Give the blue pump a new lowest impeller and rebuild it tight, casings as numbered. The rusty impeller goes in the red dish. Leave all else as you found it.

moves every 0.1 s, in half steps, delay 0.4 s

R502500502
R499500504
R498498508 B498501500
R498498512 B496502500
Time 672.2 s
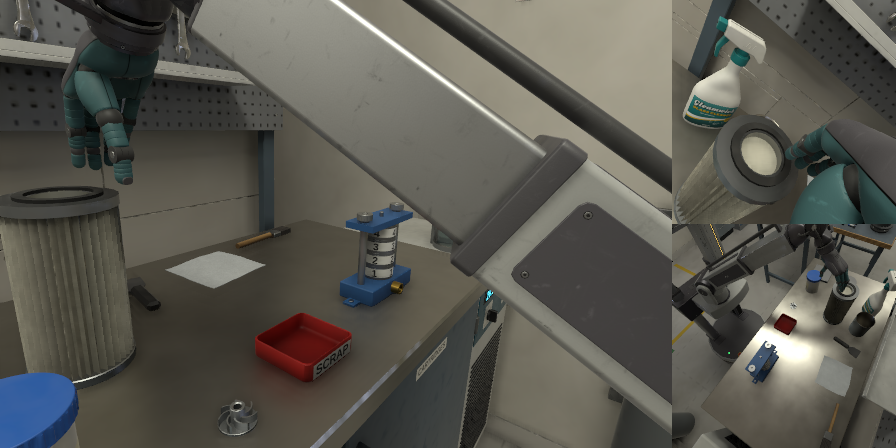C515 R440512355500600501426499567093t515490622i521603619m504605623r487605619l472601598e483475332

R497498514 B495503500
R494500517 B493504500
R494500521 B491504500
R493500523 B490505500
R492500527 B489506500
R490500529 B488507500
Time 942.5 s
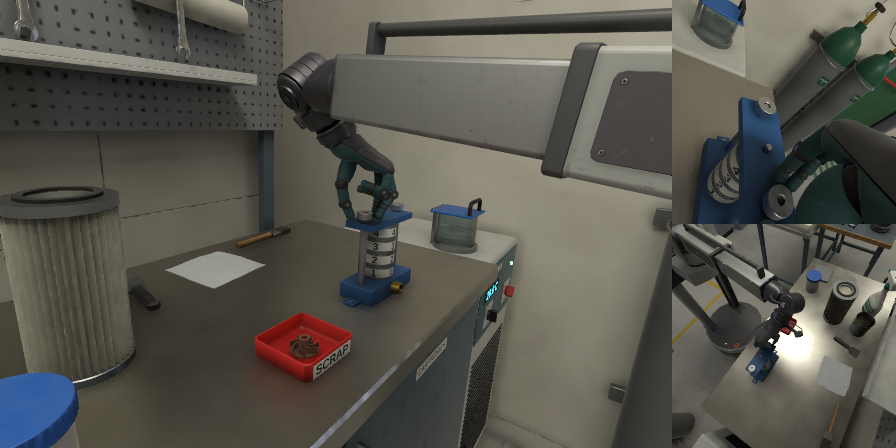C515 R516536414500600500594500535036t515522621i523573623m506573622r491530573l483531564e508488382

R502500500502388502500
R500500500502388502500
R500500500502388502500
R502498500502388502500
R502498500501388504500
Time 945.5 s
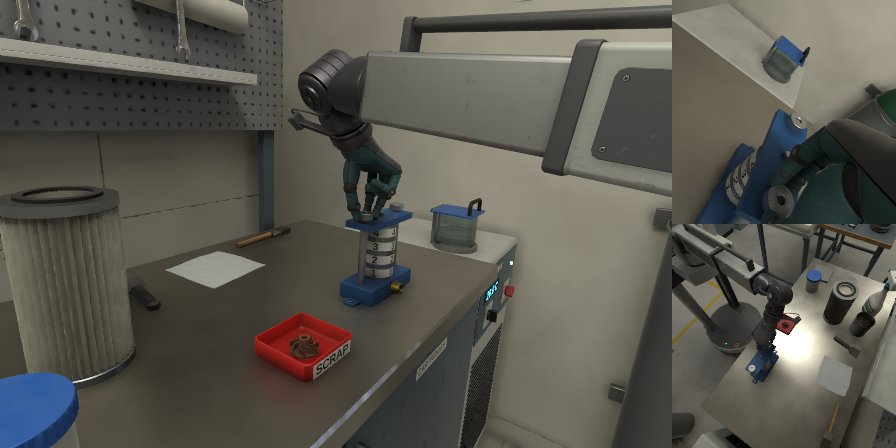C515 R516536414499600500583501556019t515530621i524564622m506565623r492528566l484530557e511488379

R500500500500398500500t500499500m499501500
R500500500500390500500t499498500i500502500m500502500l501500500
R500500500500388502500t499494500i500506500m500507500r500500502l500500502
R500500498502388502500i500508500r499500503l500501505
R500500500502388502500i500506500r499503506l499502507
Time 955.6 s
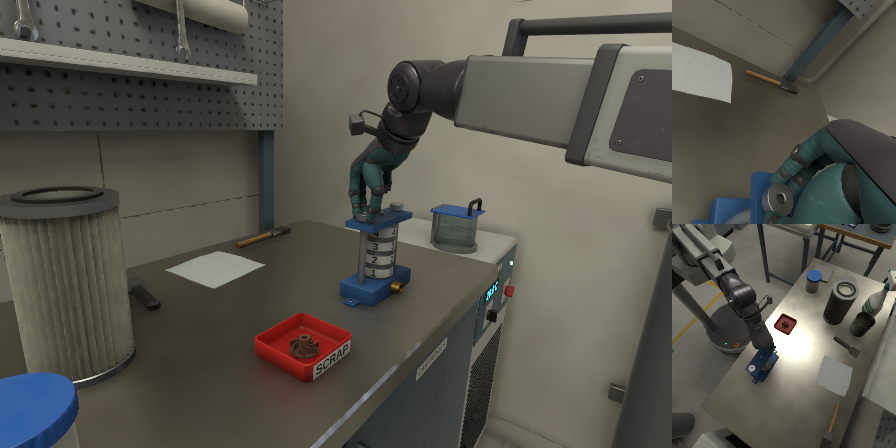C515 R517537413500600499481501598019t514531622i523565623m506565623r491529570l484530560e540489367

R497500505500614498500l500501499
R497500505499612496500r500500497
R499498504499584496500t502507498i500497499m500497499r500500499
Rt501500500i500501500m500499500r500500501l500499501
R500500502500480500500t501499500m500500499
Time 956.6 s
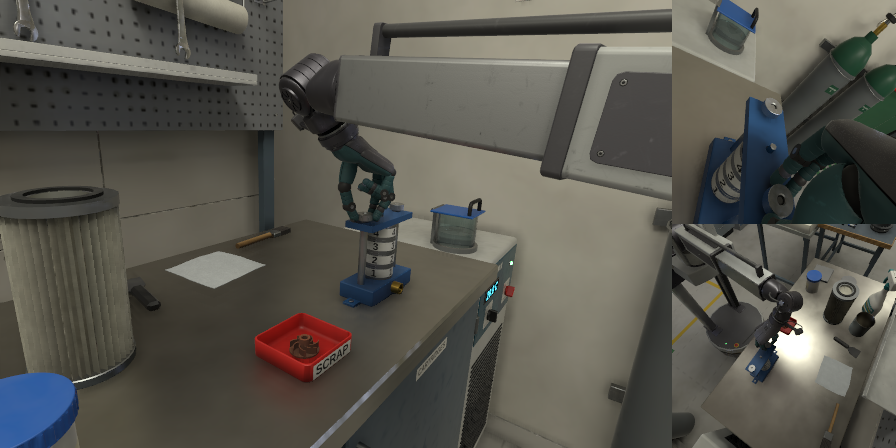C515 R516537414499600500583501556023t515529622i524567623m506566623r492528567l483530557e512488377

R500500500502388502500i500504500r500500505l500501508
R502500500502388502500t500498500i500501500r500502508l500501506
R502500502499388504500m501501500l500501506
R502498502499388504500t500502500i500501500r500502505l499502508
R502498502499388504500t500505500i500497500m500497500r500502503
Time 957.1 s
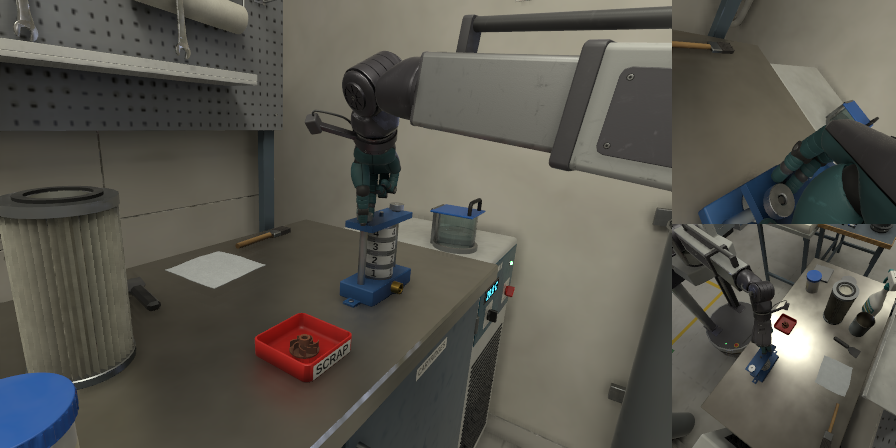C515 R516537413501600499495501600035t515522622i524573623m506572623r492528570l483530560e536489366

R502498502499388504500t500505500i500496500m500496500l500501504
R499498504499388504500t500505500m500496500
R499498504499390504500t500504500i500496500m500496500
R499498504499418504500t500504500i500496500m500496500
R500498502498460502500i500496500m500496500
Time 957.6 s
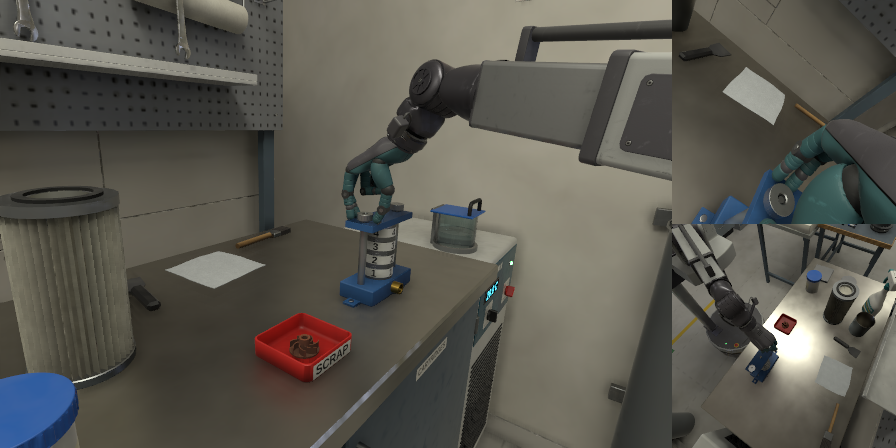C515 R517537413501600500412501548030t515526622i524571623m506570623r492531578l482532570e554489381

Rt501511496i499496499m500495498r500499499
Rt503529487i498487496m499487494r500499496l501499497
Rt505539478i497481493m499480490l501499496
R500500502500528500500t504533483i498484495m499483492r500499496l502499496
R498500502500574500500t504533483i498484495m499482492r500499496l502500496
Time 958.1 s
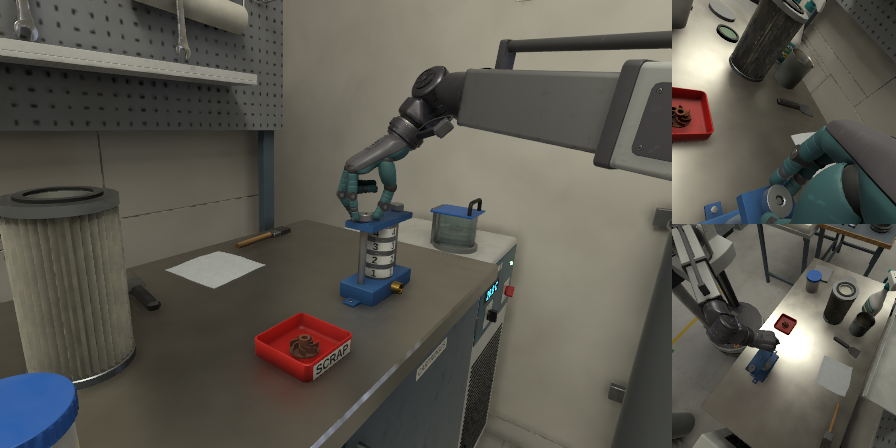C515 R517537413500600500400500492021t515530622i524565623m506566623r492532578l482532570e554488397

R498500502500604498500t503532484r500499496l502500496
R496502501500610498500t502526488i498488497m500486494r500499496l501499496
R498502502500612500500t502524489i498489497m501487495r500499496l500499496
R498502502500612500500t502521491i498491498m501489496r500499496l500499496
R497502504500612498500t502517494i499493499m500491497r500499496
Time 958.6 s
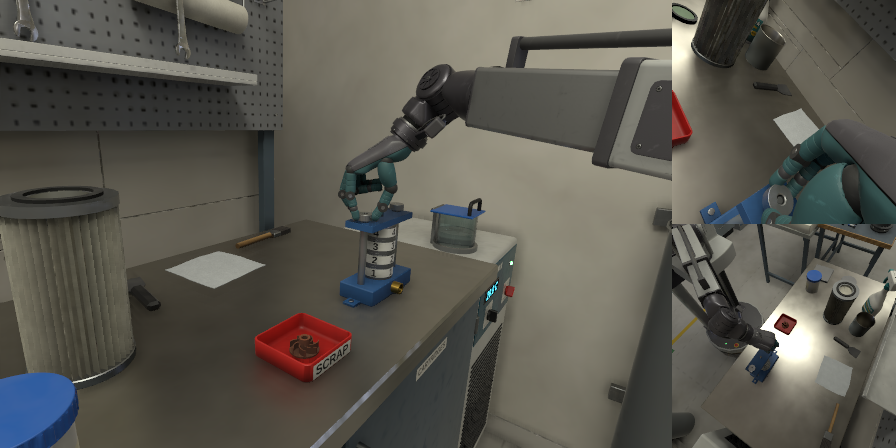C515 R517537413500600500407501536018t515532621i524564622m505566622r492530573l484531564e555489385

R497502504501612496500t503515495i499494499m500492497r500499496l500501498
R499502504501612496500t503513496i499496499m500493498r500500496
R499502504500612498500t504511496i499498499m500494498l500501499
R499502504500614498500t505512496m499492497r500500497
R501502504498614498500t506516495i498495499m499490497
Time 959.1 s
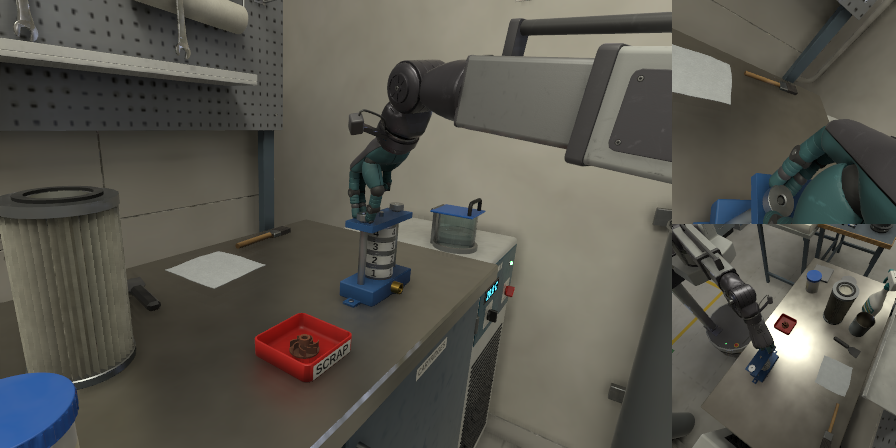C515 R516536413499600499482501598019t513531621i524563623m506567623r492528567l483530558e540489367

R501500504498612498500t508522492i498490498m499488496r499500498
R497500504498612498500t510526489i498488497m500489496
R497500504498584498500t512525490i498489497
R497500504496540497500t513521492i498491497m500491496
Rt514518494i498493498m499492497
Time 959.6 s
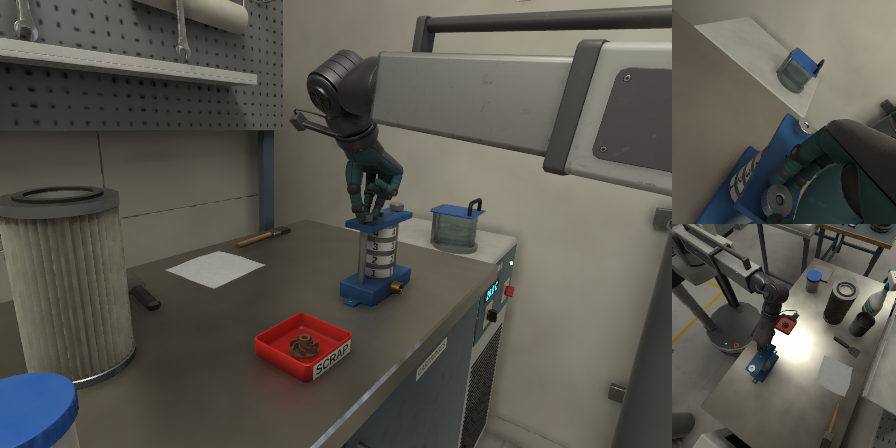C515 R517537413499600500575501566018t509531621i524564623m506564622r492528565l483531557e515488374

Rt515515495i498494499m499493498
R499500504t513511496i498496499m499494498
Rt506506499i499497500m500497499r500500499
R499500504500498502500t499500500i500499500m501500500r501500500
R499500504500472502500i501500500r499500500
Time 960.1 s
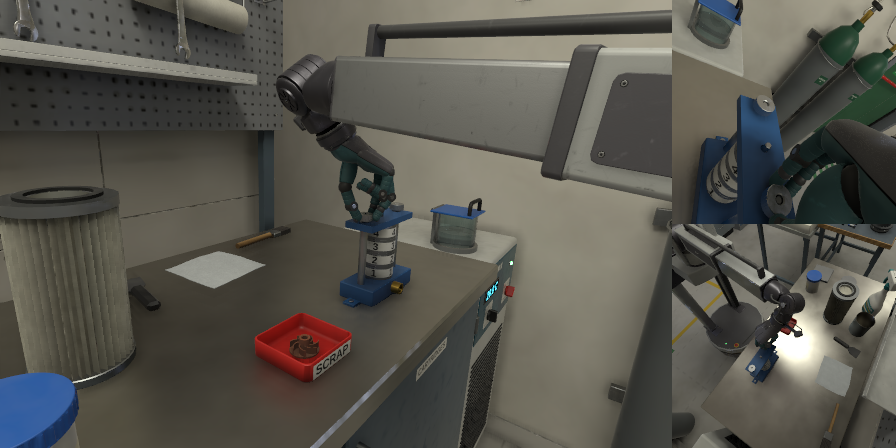C515 R516537413500600500594500533018t509532621i524565623m506565623r492528564l483531557e508488382

R500502502498434502500t500500499m500501499r499500500
R500502500498408500500i500501499
R500502500500400500500t500499500i500502500m500502500
R500502500500400502500t501495500i500506500m500506500r500500501l500500501
R500502500500400502500t504491500i500508500m500508500r500501505l500500506
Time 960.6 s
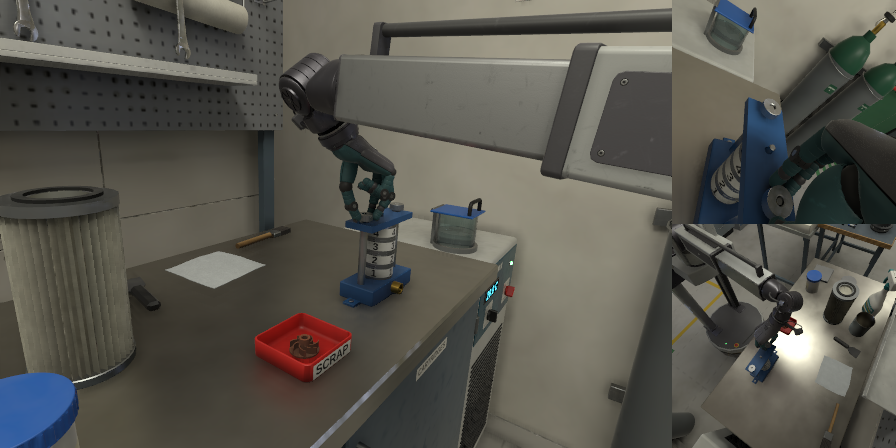C515 R516537414500600500584500554022t508530621i524566623m507567623r492528565l483531557e512488377

R502500500502400502500t506492500m500505500r500501506l500500505
R502500500501400504500t505500500i499501500m500501500r500503511l500501508
R500500498499398504500t503505501i500495501m500495501l500502510
R500498500500398502500i500491501m500492501
R502498502500400502500t501504501i500495500m500496501
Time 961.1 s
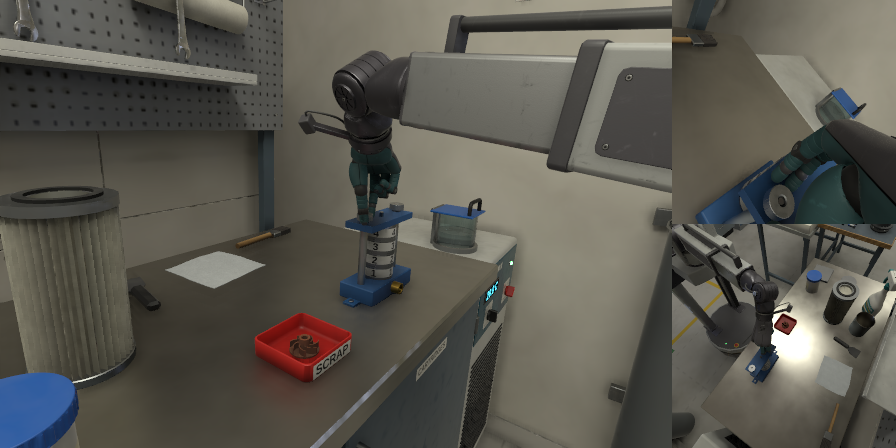C515 R516537413501600500509500600037t512522621i524573623m507574622r492529570l482531561e532489366

R502500502499400504500t500504500i500495499m500495500
R500500502499424504500t500505500m500496500
R500498502499462504500t501508497i499491498m499494498r500499498l500500499
R498500500500514502500t502517494i498487498m499490496r500499496l501499496
R500500500498564500500t502522491i498486497m499488495
